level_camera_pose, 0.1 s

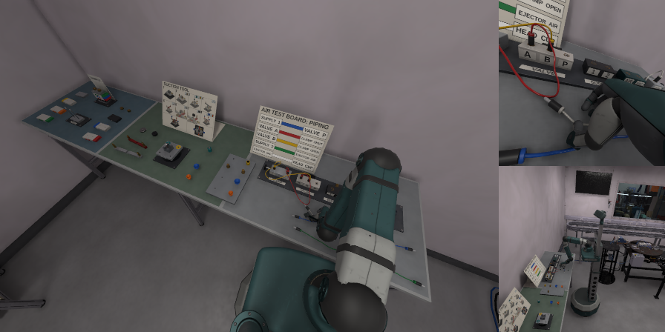R 347 943 352, -20 94 28, 76 -3 65, 14, tips 18 26 105, 17 66 108, 6 43 74. Base. Head 18 55. Camera 1800, 0 82 58, 100 0 0
R587736338480594528576497565014t500500500i500500500m500500500 B500500500 E500500

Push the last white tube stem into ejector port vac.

R584734340477592532579498562016t498497502
